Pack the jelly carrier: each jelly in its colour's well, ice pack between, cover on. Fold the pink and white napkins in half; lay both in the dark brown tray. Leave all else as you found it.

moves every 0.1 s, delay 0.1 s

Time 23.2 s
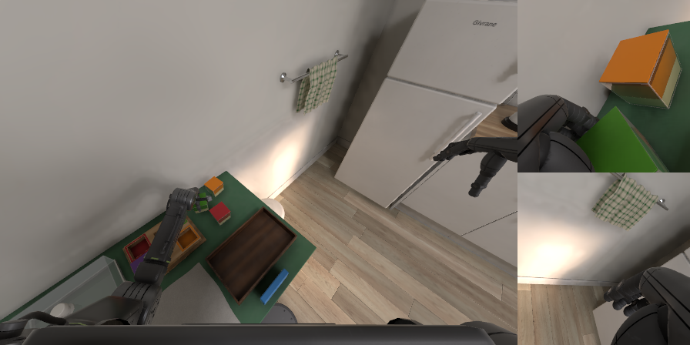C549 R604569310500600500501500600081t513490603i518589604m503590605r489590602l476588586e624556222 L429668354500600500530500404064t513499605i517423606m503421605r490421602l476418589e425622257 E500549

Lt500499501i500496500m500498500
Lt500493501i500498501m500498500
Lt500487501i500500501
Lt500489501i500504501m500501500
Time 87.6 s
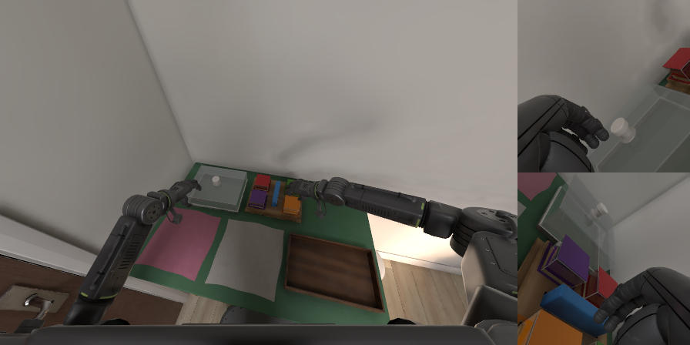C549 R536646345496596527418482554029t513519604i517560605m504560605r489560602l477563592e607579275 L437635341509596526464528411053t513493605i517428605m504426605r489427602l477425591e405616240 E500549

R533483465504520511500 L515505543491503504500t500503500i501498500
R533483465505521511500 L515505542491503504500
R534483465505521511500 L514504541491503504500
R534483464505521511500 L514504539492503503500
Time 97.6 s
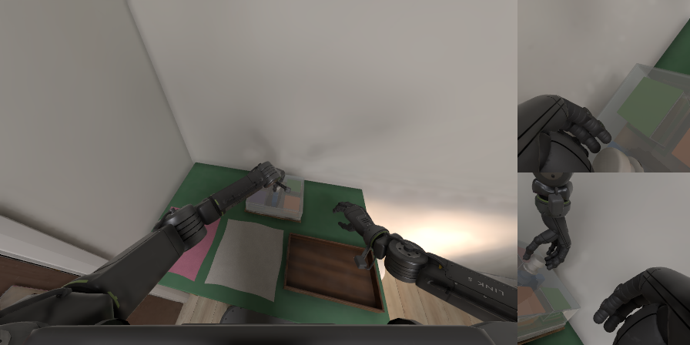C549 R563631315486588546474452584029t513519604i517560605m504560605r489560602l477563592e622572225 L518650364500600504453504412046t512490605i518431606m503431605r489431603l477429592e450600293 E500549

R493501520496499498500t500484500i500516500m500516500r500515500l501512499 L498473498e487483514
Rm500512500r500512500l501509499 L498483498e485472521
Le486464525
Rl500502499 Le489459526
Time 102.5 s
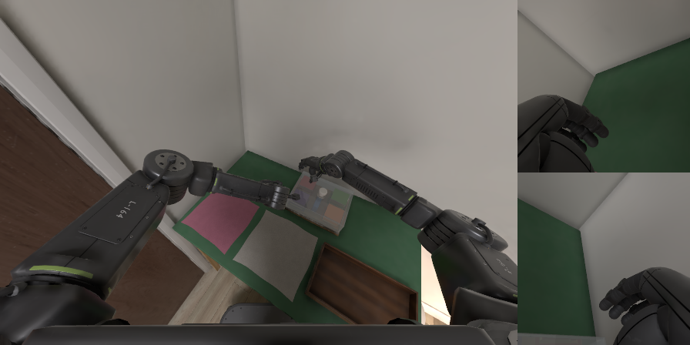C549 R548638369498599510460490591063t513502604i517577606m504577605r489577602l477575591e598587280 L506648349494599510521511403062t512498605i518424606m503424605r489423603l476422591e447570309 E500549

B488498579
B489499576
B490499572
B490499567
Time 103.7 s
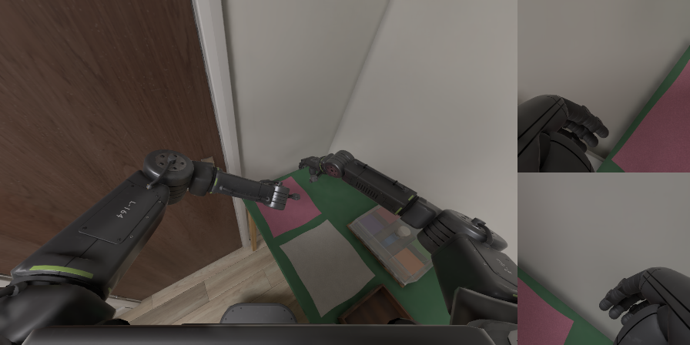C549 R548638369499599510460490591063t513502604i517577606m504577605r489577602l477575591e598587280 L506648349494599510521511403062t512498605i518424606m503424605r489423603l476422591e447570309 E500549

hold
hold
hold
R499512498499500499500 L499507499499500500500
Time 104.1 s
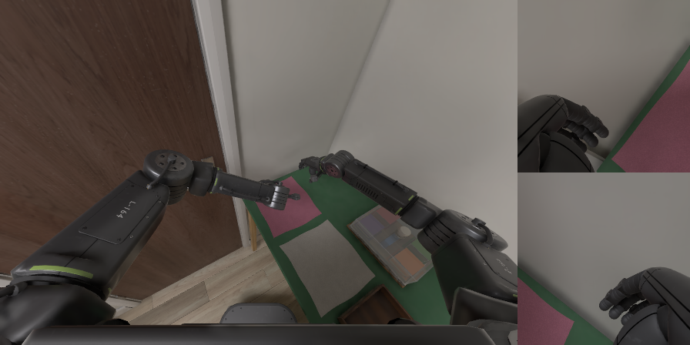C549 R548638369498599510460490591063t513502604i517577606m504577605r489577602l477575591e598587280 L506648349494599510521511403062t512498605i518424606m503424605r489423603l476422591e447570309 E500549

R501526498498501499500 L500516500498501499500
R503543498496501498500 L502530500496501499500
R504553499496501498500 L503539501495502498500
R504559498495501497500 L503544501494502498500e516526490
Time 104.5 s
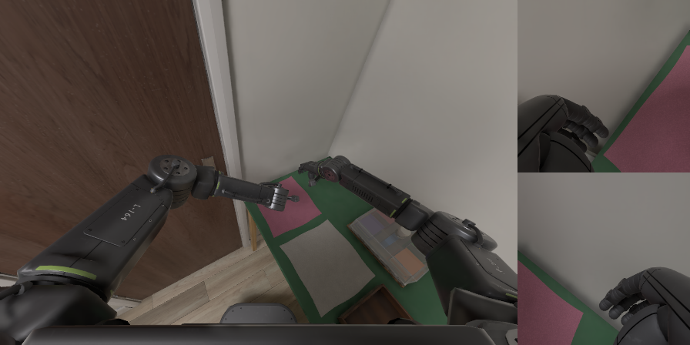C549 R549647369500600508461493592063t513502604i517577606m504577605r489577602l477575591e596589280 L506654349495600507521508402062t512498605i518424606m503424605r489423603l476422591e448573308 E500549

R503559498495502497500 L502544501495502498500e514529487
R502554497 L501538500496501499500e511531485
R501547497498501498500 L500532499497501499500e508531484
R501536498 L499525498e506526486
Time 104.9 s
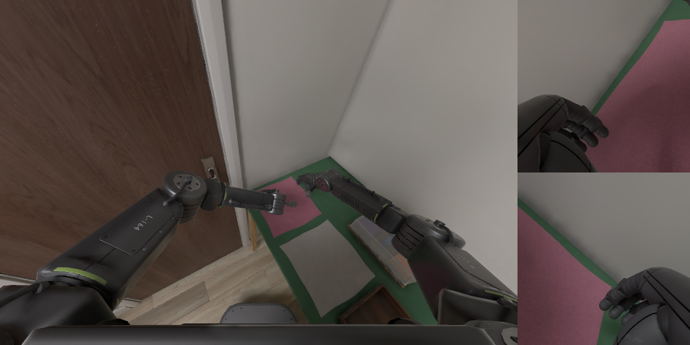C549 R550666368502600502462499593063t513502604i517577606m504577605r489577602l477575591e588595282 L507667349496600501519501402062t512498605i518424606m503424605r489423603l476422591e452582304 E500549

R500525498 L499520498e506520488
R500514498 Le504513492
L499506499
hold
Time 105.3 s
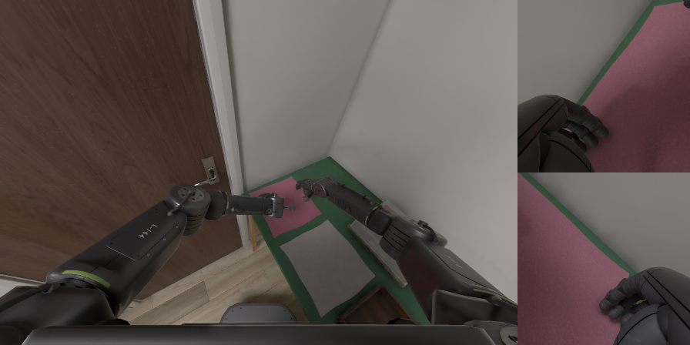C549 R551674368503600502462499593063t513502604i517577606m504577605r489577602l477575591e583598283 L507674349497600500518500402062t512498605i518424606m503424605r489423603l476422591e454589300 E500549

hold
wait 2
R499500499 L499500499
R499501499 L499501499
R499503499 L499503499
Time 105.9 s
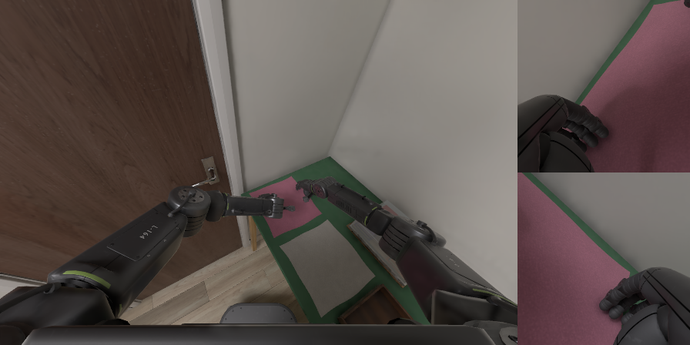C549 R551675368503600502462499593063t513502604i517577606m504577605r489577602l477575591e583598283 L507675349497600500518500402062t512498605i518424606m503424605r489423603l476422591e454590299 E500549

R499503499 L499503499
L499504499r500501500l500501500
L499504499t501493500i499503500m500502500r500506500l500505501
Lt501486500i499507500m500504500
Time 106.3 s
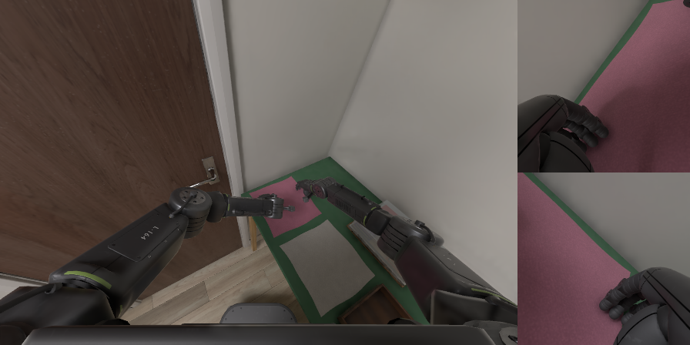C549 R551675369503600502462499593062t513502604i517577606m504576605r489577602l477575591e582599284 L507675350497600500518501402062t512498605i518424606m503424605r489423603l477423591e455591300 E500549

Lt501483500i499508500m500505500
Lt501485500i500507500l500502500
Lt501490500i500504500r500502500
Rm500501500 Lt501493500r500503500l500502500
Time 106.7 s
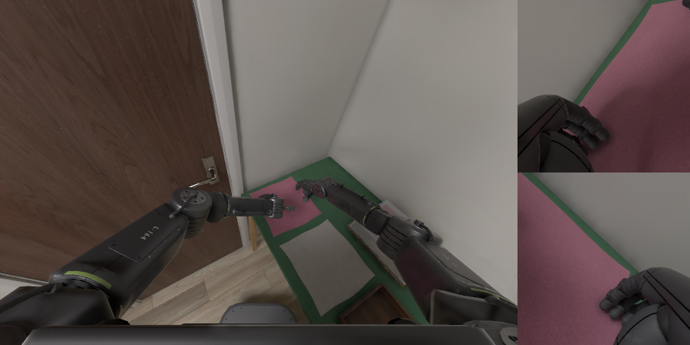C549 R551675369503600502462499593062t513502604i517577606m503576605r489577602l477575591e582599284 L508675350497600500518500402056t512495605i517427605m503426605r489429603l477428592e455591300 E500549

Lt501495500i500502500
Ri501500499 Lt501496500i500501500l500502500
Lt501497500
Rt500506500i500495500m500495500r500495500l500495500 Lt501491500i500503500m500503500
Ri500493500l500495500 L499503499t501483499i500507500m500505500r500501500
Ri500493500r500495500l500496500 L499502499501500500500t502475497i500511499m500507499e499506497
Rt500506500i500494500m500495500r500495500l499501499 Lt502475497i500512499m500508499r500502500l500501500e498508496
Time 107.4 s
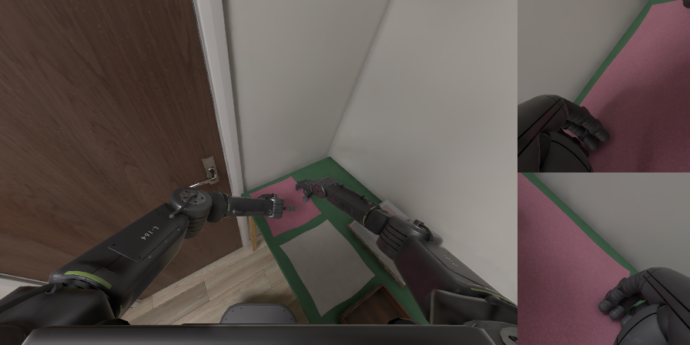C549 R551675369503600502462499593059t512503604i518573605m503575605r489573602l478569593e582599284 L508675350497600500518500402052t512493605i517429605m503428605r489432603l476431592e455591300 E500549

Rt500506500i500494500r500495500l499502498 Lt502476496i500512499m500509499r500505500l500505500
R500503498500500500500t500507500i500494500m500495500r500495500l499504498 Lt502480495i500510498m500509499r500509500l500508500e499508495
Rm500495500r500495500l499507498 Lt502485496i500510498m501510499r500510499l500510500
Rt500502500m500495500r500495500 Lt501492497i500510498m501508499r500509499l500508500e499508495
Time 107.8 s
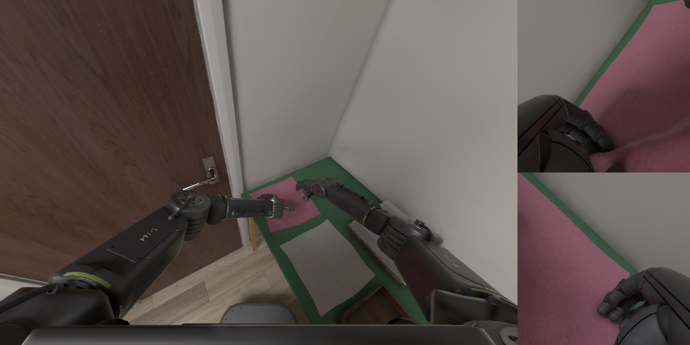C549 R551675369503600502462499593055t512504604i518569605m503573605r489567602l477570592e582599284 L508675350497600501518501402014t514467600i517442604m503440604r489438603l476437592e454592298 E500549

Rm500495500r500495500 L499501498t501495499i500509499m500507500r500507500l501507500
Ri500495500m500495500r500495500 Lt500496499i500507499r500505500l501505500e499508495
Ri500495500m500495500r500495500 Lt500496499i500505499m500506499r500504500l500505500
Ri500495500r500495500 Lt500495499i500505499m500506499r500504500l500504500e499508495
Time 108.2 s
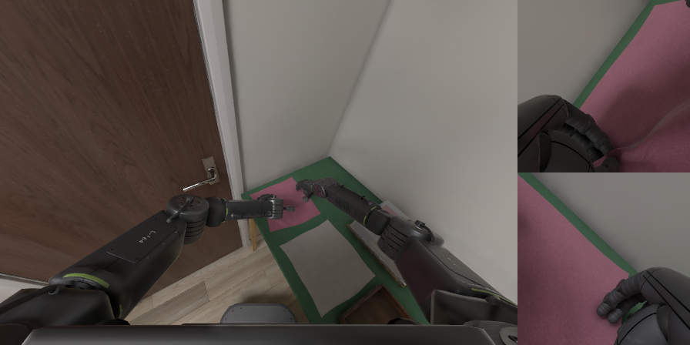C549 R551675369503600503462499592053t512504604i518568605m503571605r489561602l477576591e582599283 L508675350497600501518501402002t514462599i517450603m503446604r489447602l477445592e453594297 E500549

Rm500495500r500495500 Lt500494498i500506499m500506499r500504500l500504500
R500503497500500500500i500499500m500495500r500495500 Lm500507499
Rr500495500 Lt500493498i500507498r500503500l500503500
Rm500495500r500495500 Lt500492497i499508497m500507498r500503500
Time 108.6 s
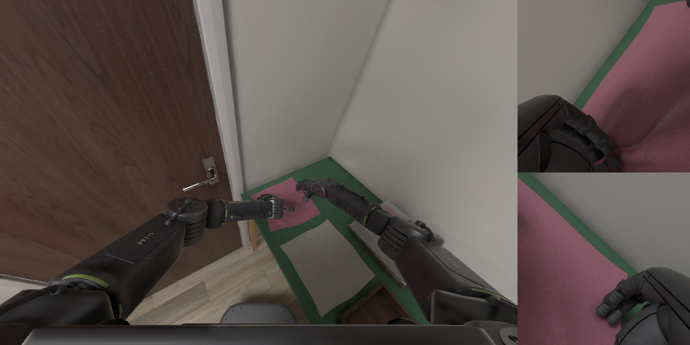C549 R551675369503600503462498592052t512504604i518567605m503569605r489555602l477576591e582599283 L508675350497600501518502402000t515462600i518451604m503447604r489450602l477449592e453596296 E500549

Rr500495500 Lm500507498l500502500
Rt501507501i500498500m500499500r500508500l500499500 Lm501508498r500503499
Rt501516500i499494500m500496500r500511500l500498501 Lt500492496i500509497l500501500
Rt502525498i499490499m500494499 Ll500501500
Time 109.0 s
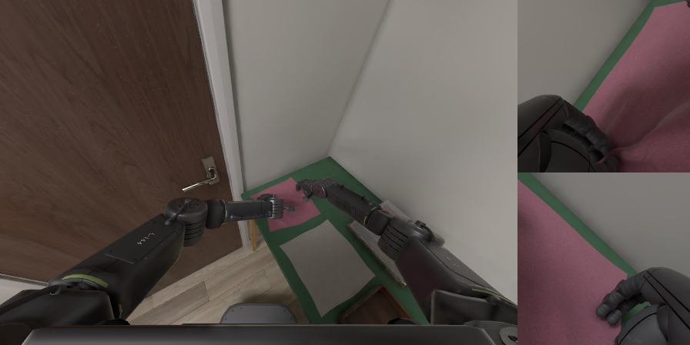C549 R550675369503600503462498592051t512504604i518567605m503569605r489555602l477575591e582599283 L507675350497600501518502402000t514462600i517451604m503448605r489453602l477452592e453596296 E500549

Rt502527496i499489498m500493498 Lt500491496
Rt502526495i500490498m500492498r500499500 Ll500501500
Rt502524495i500492498m500493499r500495500 Lm500508497
Rt502517496i500493499m500493500r500493500 Li499510497r501501500
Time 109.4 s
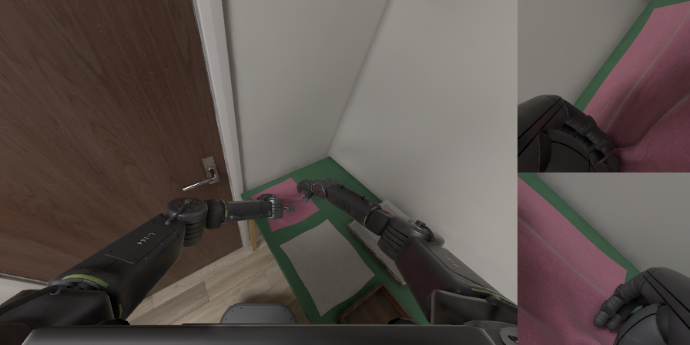C549 R551675368503600502462499592022t513524602i517555603m503561604r489561602l477574592e582599284 L507675350496600501518502402000t515462600i518451604m504449605r489454602l477453592e453596297 E500549

Rt501510498i500493499m500493500r500493500l500501500
Ri500493500m500493500r500494500 Lt500490496r500501500l500501500
Rt500504499i500494499r500495500 Lr500501500
Rt500505498i500493498m501493499r500495500 Lt500489495i500510496
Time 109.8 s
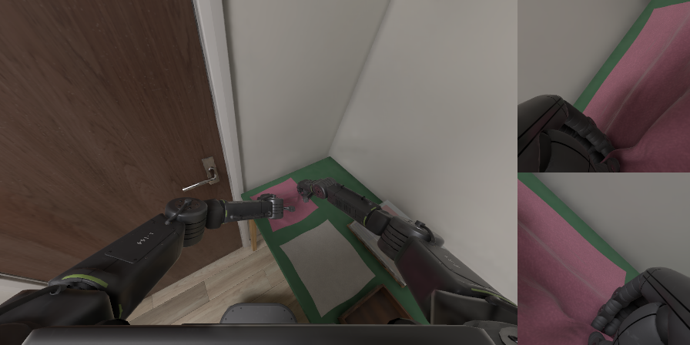C549 R550675369503600503462498592004t514536600i517549603m503555604r489553602l476574592e582599283 L508675350497600501518502402000t515462601i517451605m503450605r490455602l477453592e453596296 E500549

Rt500506498i500492498m500495499r500495500 Lm500508497r500501500l500501500
Rm500496500
Rt501507498 Lr500501500
Rt501508497i500491497m500496499r500498500 Lm501507498
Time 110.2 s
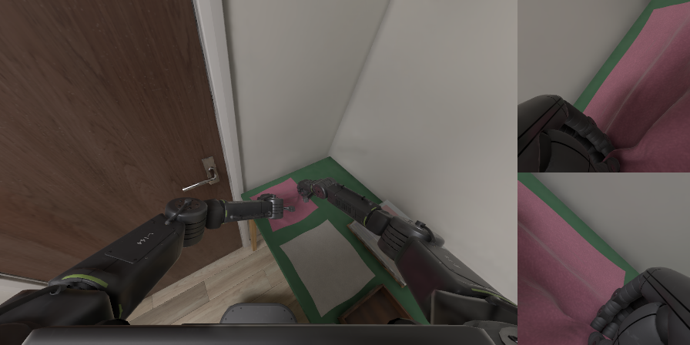C549 R551675369503600503462498592001t514536600i517549604m503551604r489548602l476574592e582599283 L507675350497600501518502402000t515462601i517451605m503450605r489455602l476454592e453596296 E500549

Rt501509497i500490497m500495499r500498500 Lr500501500
Rr500498500 Lt500488495
Rr500498500
Rt501510496i499489496m501495498r500498500
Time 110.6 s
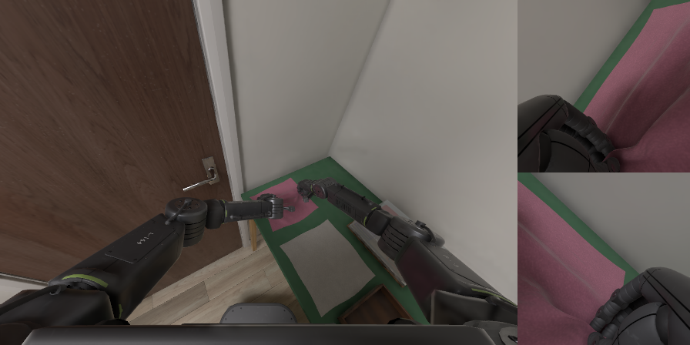C549 R551675369503600503462498592000t514536601i518548605m503550605r489546602l476574592e582599283 L507675350497600501518502402000t515462601i517451605m503450605r489456602l476455592e453596296 E500549

hold
Rm501494498 Li500511496m500508497
hold
Ll500501500
Rt501511496r500499500 Lr500501500
hold
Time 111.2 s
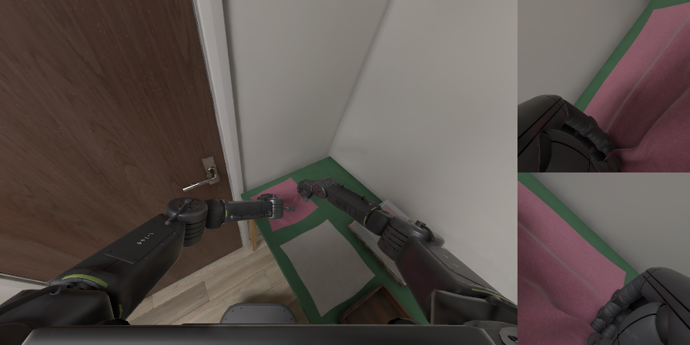C549 R550675369503600503462498592000t514536601i517548605m504549605r489545602l476574592e582599283 L508675350497600501518502402000t515462601i518451605m503451605r489456602l476455592e453596296 E500549

hold
Rt501511495
R501499499i500488496 L499498498
R501492499 L499492498
R500485499 L499484498
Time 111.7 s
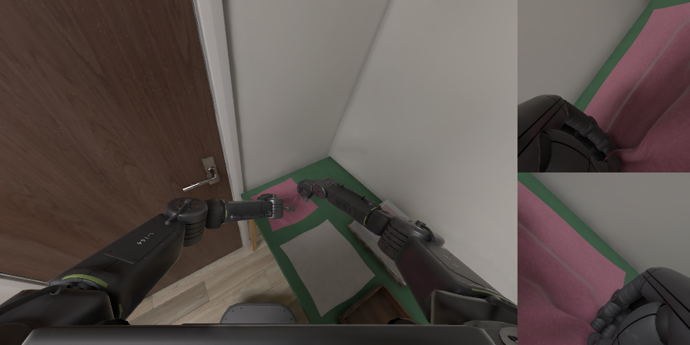C549 R550675368503600503462498592000t514536601i517548605m504549605r490544602l476574592e582599283 L508675350497600501518502402000t515462601i518451605m503451605r489457602l476455592e453596296 E500549

R499479499t501512495m500495498r500499500 L499479499t500488495i498512496
R499480498m500495498 L499480499
R499486497 L499486498m501505498r500501500
Lt501487494i500513495m501506498l500501500
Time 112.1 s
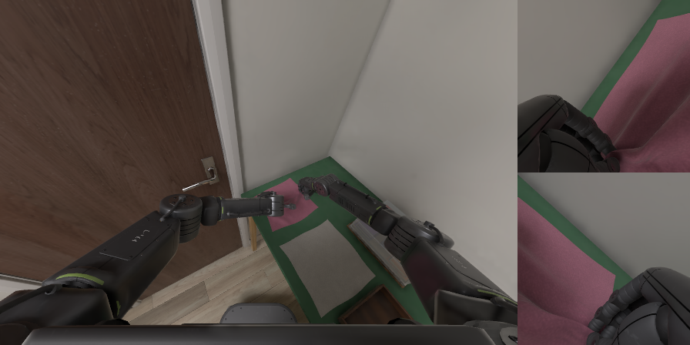C549 R550670368503600503462499592000t515536601i518548605m504547604r490543602l476574592e586597282 L507669349497600501518501402000t514462602i517451605m503454604r489457602l476455592e449594297 E500549

Ri498488495
Rt500513495 Lr500501500
Lt500486494m500506497l501501500
Rr500499500
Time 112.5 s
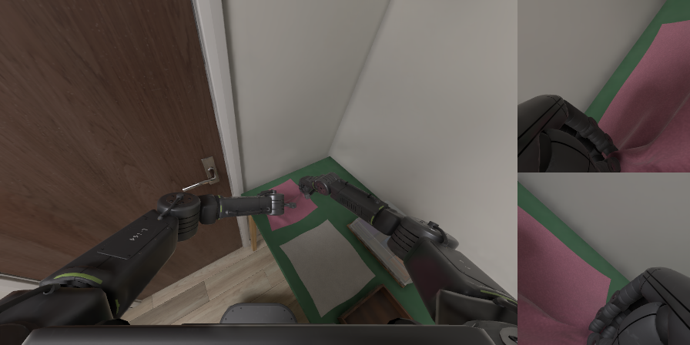C549 R551668368503600503462499592000t514536602i517548605m504547604r490543602l476574592e586597282 L507668349497600501518501402000t515462602i519452606m504454605r489458602l476456592e449593298 E500549

Ri501487495m500495498 Li498513495r500501500
R499499499
Rt501513494i500486495 Lt500486493m501506497l500501500
Rr500499500
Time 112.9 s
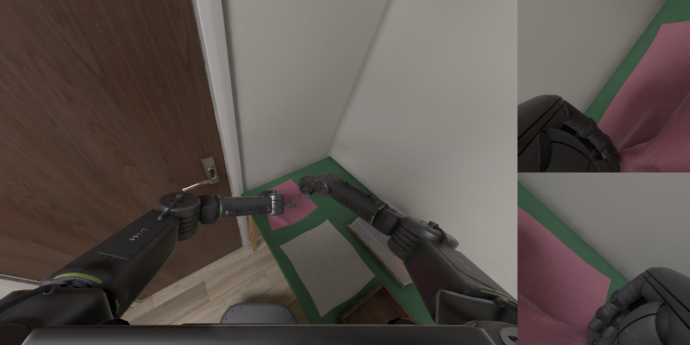C549 R551668368503600503462499592000t515536602i518548606m504547605r490542602l476574592e587597282 L507668349497600501518501402000t515461602i518451606m503454605r489459602l477457592e449593298 E500549

hold
Rt501514494m500494498
hold
R499492498501500500500i500486494 L499493499501500499500
R499479498502500501500r500499500 L499480499503500497500
R498462498504500501500t501515493i500485494 L498462499506500494500
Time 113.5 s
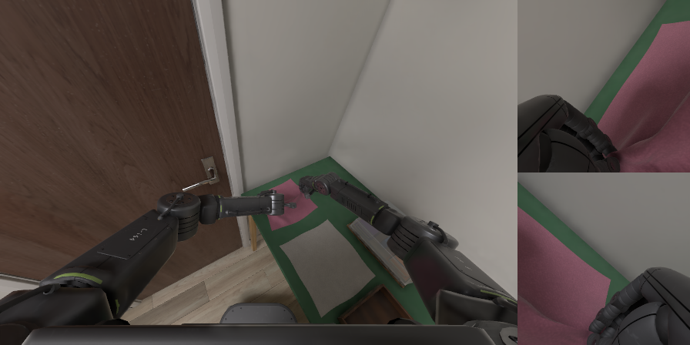C549 R551668368503600503462498592000t514536602i517548606m503546605r490541602l476574592e587597282 L507668349497600501518501402000t515461602i517451606m504454605r489459602l477458592e448593298 E500549

R499445498505501502500 L498446498509500490500e467483510
R498434497506501502500 L498435497511500487500e462479510
R499429497506500503500 L497430497513501485500e461478508
R498430497506500503500m501494497 L497431497512501485500e465480506
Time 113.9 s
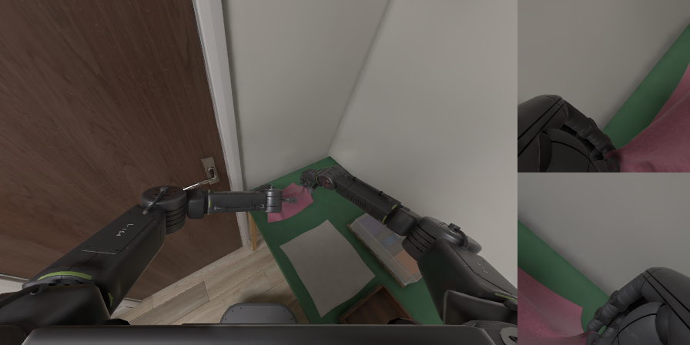C549 R550653368501600508463493593000t515536602i519548606m503546605r490540602l476574592e594593279 L508653349506599509519508402000t515461602i517451606m504454605r489459602l477458592e439589301 E500549

R499436498505500502500 L498437497511501488500e472481505
R499447498504500502500 L499446498509500491500
R499459498503500502500m500494497 L499459499506500495500
R499472498502500501500 L500471499504500498500
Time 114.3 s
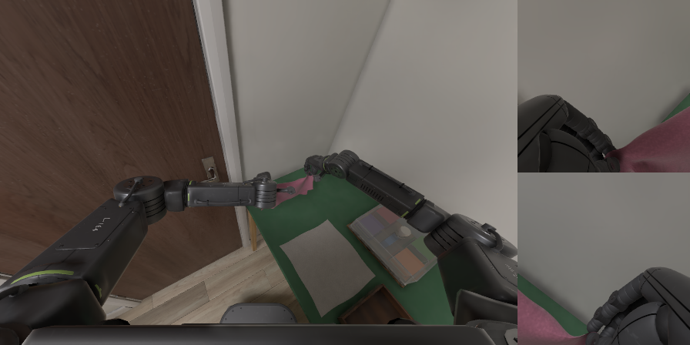C549 R550632368499599514463486592000t515536602i519548606m504546605r490540602l476574592e601586277 L508632349520596521520517403000t515461602i517451606m504454605r489459602l477458592e429582303 E500549

R499484498 L499484499
R499492499501500500500
hold
hold
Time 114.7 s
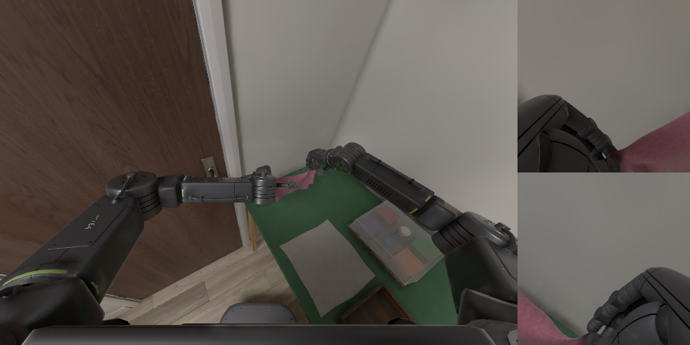C549 R550625367498599516463485592000t515536602i519548606m504546605r490540602l476574592e602584277 L508625349522594524520520404000t515461602i517451606m504454605r489459602l477458592e428580304 E500549

hold
hold
hold
hold
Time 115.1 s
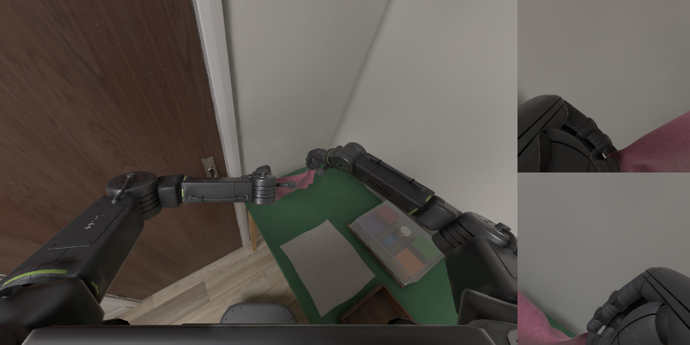C549 R550625367498599516463484592000t515536602i519548606m504546605r490540602l476574592e602584277 L508625349522594525520520404000t515461602i517451606m504454605r489459602l477458592e428580304 E500549

L500500499
hold
hold
hold
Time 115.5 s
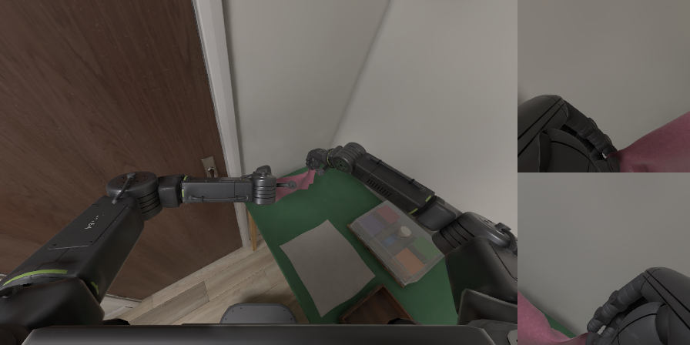C549 R550625367498599516463484592000t515536602i519548606m504546605r490540602l476574592e602584277 L508625349522594524520520404000t515461602i517451606m504454605r489459602l477458592e428580304 E500549

hold
hold
hold
hold
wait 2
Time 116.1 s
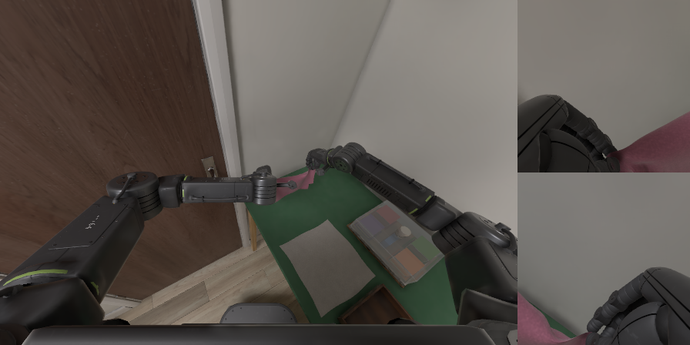C549 R550625367498599516463484592000t515536602i519548606m504546605r490540602l476574592e602584277 L508625349522594524520520404000t515461602i517451606m504454605r489459602l477458592e428580304 E500549

B499501496
B498502489
B496503479
B494504471
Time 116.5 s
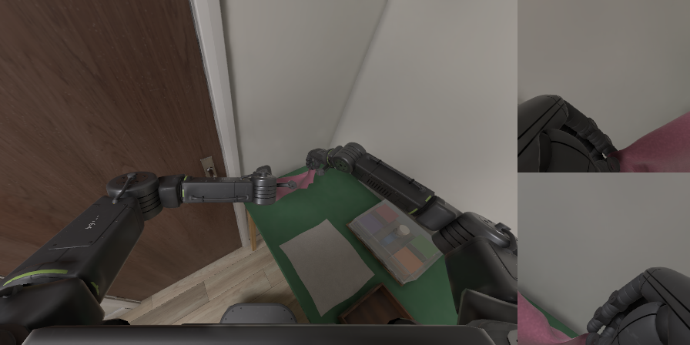C549 R550625367498599516463484592000t515536602i519548606m504546605r490540602l476574592e602584277 L508625349522595524520520404000t515461602i517451606m504454605r489459602l477458592e428580303 E500549

B492506462
L499499498 B491507454
B490508447
B489509441
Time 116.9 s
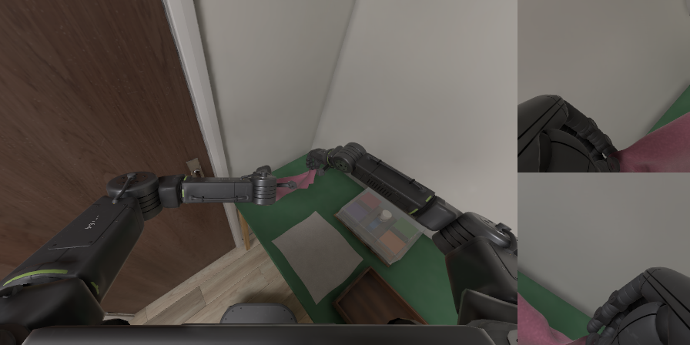C549 R550625367498599516463484592000t515536602i519548606m504546605r490540602l476574592e602584277 L508625349522594525520520404000t515461602i517451606m504454605r489459602l477458592e428580303 E500549

B488511435
B486512430
B485512426
B485512422
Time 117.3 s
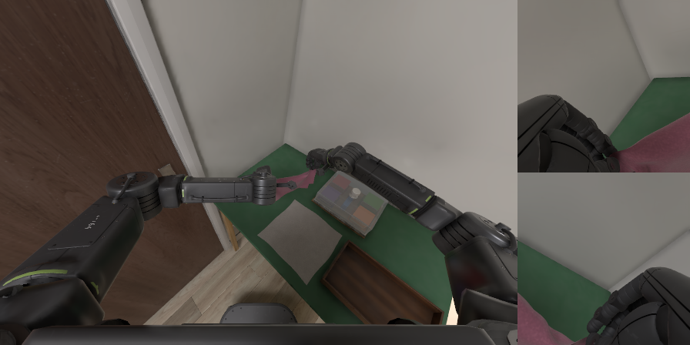C549 R550625367497599516463484592000t515536602i519548606m504546605r490540602l476574592e602584276 L508625349522595524520520404000t515461602i517451606m504454605r489459602l477458592e428580303 E500549

B485513420
B485513419
B485513418
B485513418
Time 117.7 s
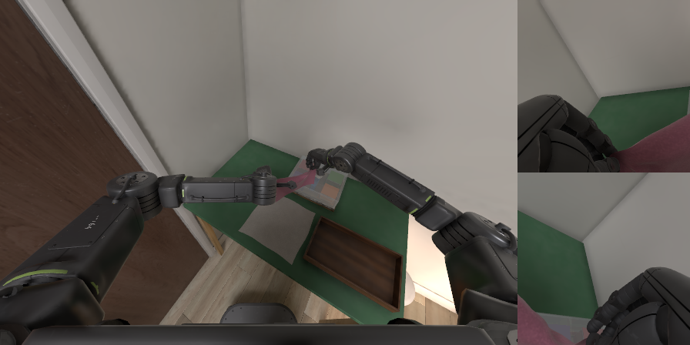C549 R550625367497599516463484592000t514536602i519548606m504546605r490540602l476574592e602584277 L508625349522595524520520404000t514461602i517451606m504454605r489459602l477458592e428580304 E500549

B485513420
L499499498 B485513424
B486512427
B487511431
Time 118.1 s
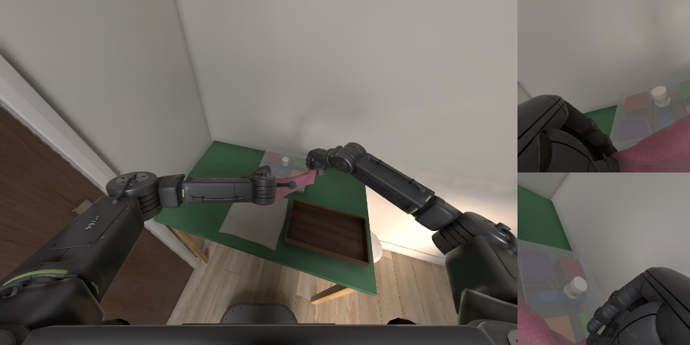C549 R550625367497599516463484592000t514536602i519548606m504546605r490540602l476574592e602584277 L508625349522595525520520404000t514461602i517451606m504454605r489459602l477458592e428580304 E500549

B488510436
B489509443
B490508450
B491507457
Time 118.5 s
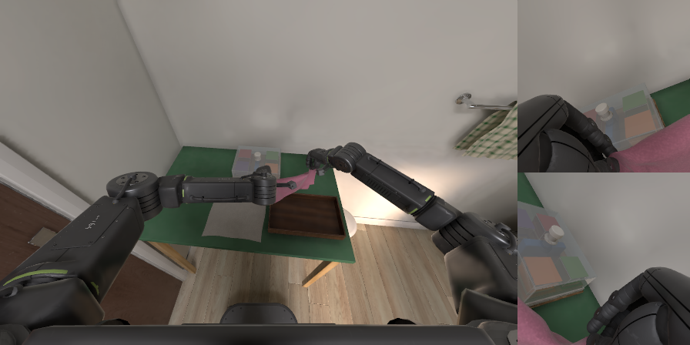C549 R550625368497599516463484592000t514536602i519548606m504546605r490540602l476574592e602584277 L508625349522595525520520404000t514461602i517451606m504454605r489459602l477458592e428580304 E500549

B493505465
B495504473
B497503482
B498501491
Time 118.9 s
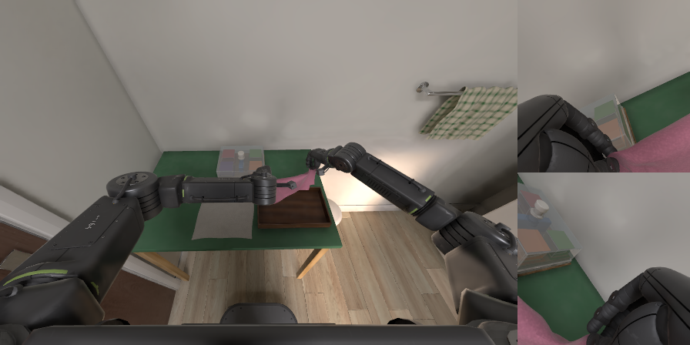C549 R550625368497599516463484592000t514536602i519548606m504546605r490540602l476574592e602584277 L508625350522594525520520404000t514461602i517451606m504454605r489459602l477458592e428580304 E500549

hold
hold
hold
hold
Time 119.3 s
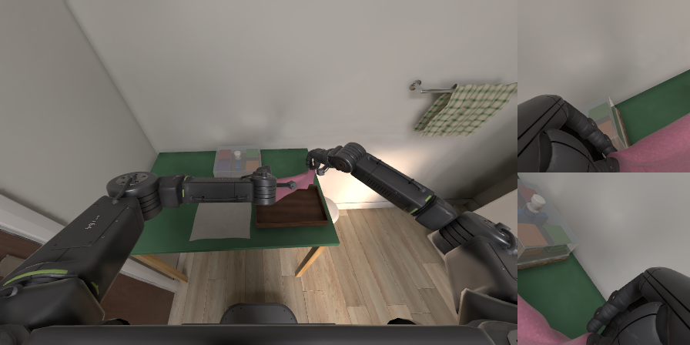C549 R550625367497599516463484592000t514536602i519548606m504546605r490540602l476574592e602584277 L508625349522594524520520404000t514461602i517451606m504454605r489459602l477458592e428580303 E500549

hold
hold
hold
hold
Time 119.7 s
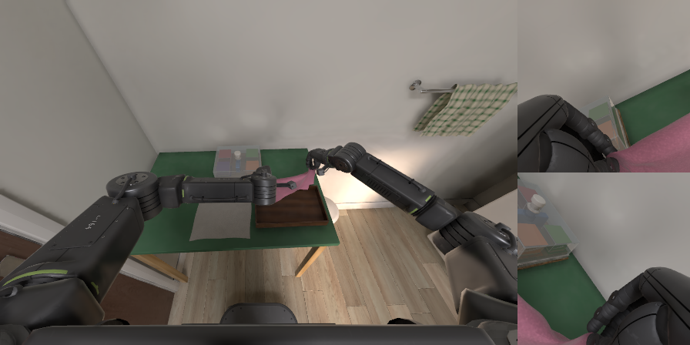C549 R550625367498599516463484592000t514536602i519548606m504546605r490540602l476574592e602584277 L508625349522594525520520404000t514461602i517451606m504454605r489459602l477458592e428580304 E500549

hold
hold
hold
hold
R501502499503504501500 L498503505502504501500
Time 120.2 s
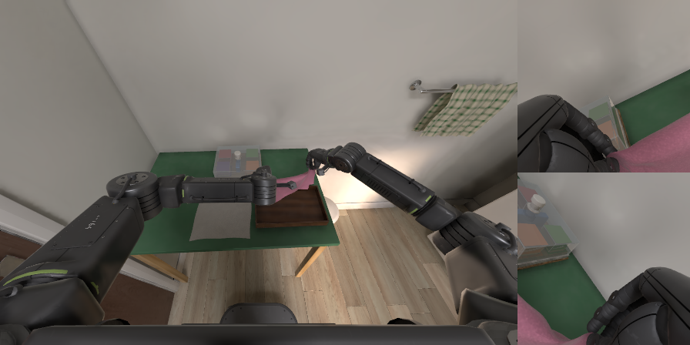C549 R550625367498599516463484592000t514536602i519548606m504546605r490540602l476574592e602584277 L508625349522594525520520404000t514461602i517451606m504454605r489459602l477458592e428580303 E500549

R503507499506508501500 L498508513505508502500
R504512499508513502500 L497513522508512503500
R505516500510515502500 L498516527510515504500
R505520500512517503500 L498519531511516506500
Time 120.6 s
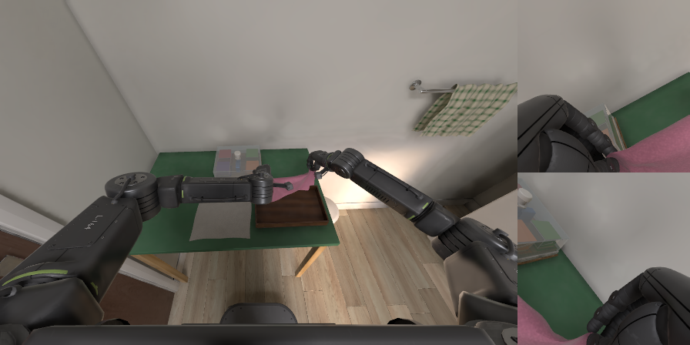C549 R551628368498598522472478594000t514536602i519548606m504546605r490540602l476574592e602587275 L508628354522594528511526404000t514461602i517451606m504454605r489459602l477458592e427581303 E500549

R505525500513517503500 L499524532511516507500e506502501
R504537500512514503500 L500536528510512508500e515509499
R503549498509510502500 L501547521508508509500e523516497
R502555490504505501500 L501552505503503510500e526522494
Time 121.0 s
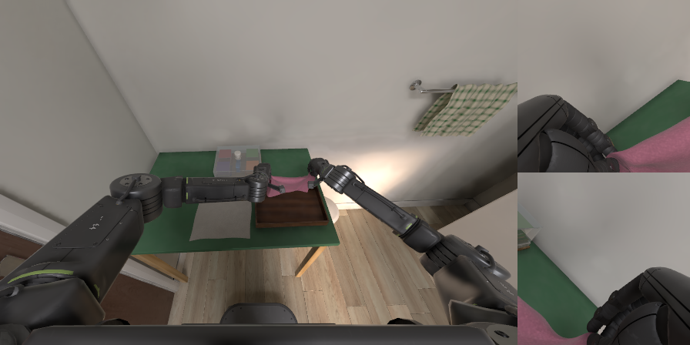C549 R553637369499594535490465593000t514536602i519548606m504546605r490540602l476574592e599596270 L508637365519592535494537407000t514461602i517451606m504454605r489459602l477458592e429582303 E500549

R501553480499501500500 L502551488499498510500e525523492
R501546471496498499500 L502546474496495509500e522522491
R501541466494497499500 L502541467494494509500
R501538464494497498500 L502538464493495508500
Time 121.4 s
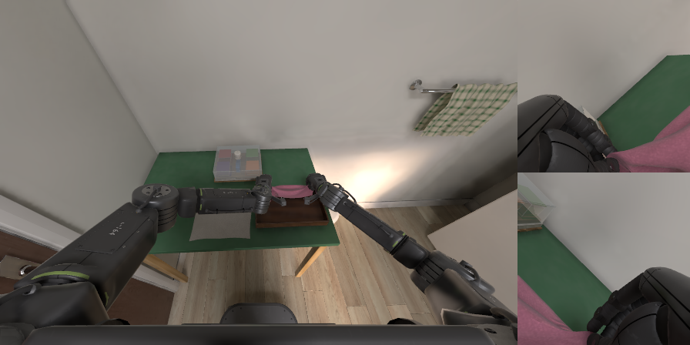C549 R554653363500594534491466593000t514536602i519548606m504547605r490540602l476574592e595603264 L508654361509594534491535407000t514461602i517452606m504454605r489459602l477458592e436588301 E500549

R501536464493497499500 L502536464493496507500
R500534465494498499500 L502534464494497506500
R501531466495499499500 L501531466495497504500
R500526470496499499500 L501525470e508513490
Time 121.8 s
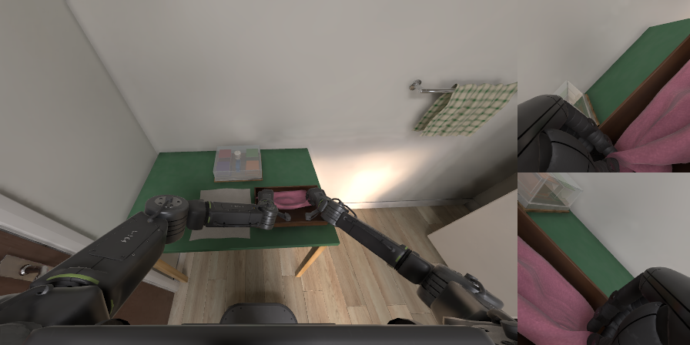C549 R554665352500596528488472595000t514536602i519548606m504547605r490540602l476574592e596606258 L508665350500596528493528404000t514461602i517451606m504454605r489459602l477458592e441595297 E500549

R500519476i498486494 L501518476498499501500
R500511485t500508496i498491496m500498498r499505500l500497501 L500511485t500493497i500508497m499502499r500496501l499495501
R500505492500500500500t499495501i499502499m500506500r499512500l500491501 L499506492t499507501i500498499m499494500r500490500l499488501
Rt499485502i499510499m500511499r500515501l502487500 Lt499517502i500491499m499488500r500486500l499486500
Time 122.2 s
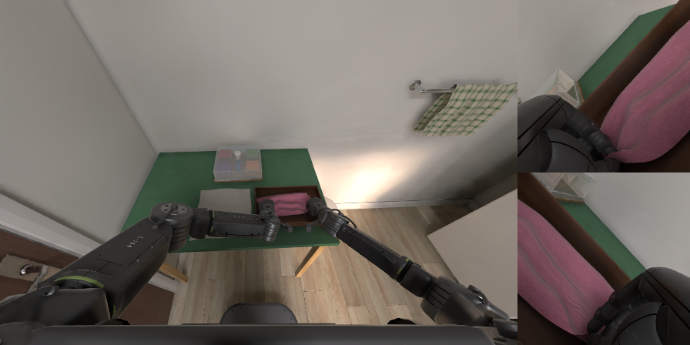C549 R554672345500597525487475596000t514536602i518548606m503547605r489542602l476573592e596608253 L509672343498597526494525403000t514462602i518451606m503454605r489457603l476456592e442599295 E500549

R499500499t499483503i500512500m500511500r500513500l501489499 Lt499519502i500489500m500487500r500485499l500486499
Rr501509500l500496499 Lm500492501r500491500l501492499
Rt500495500i500504500l500499499 Lt500506500i500496500m500497500r500495500l501495500
Lt500501500r500498500
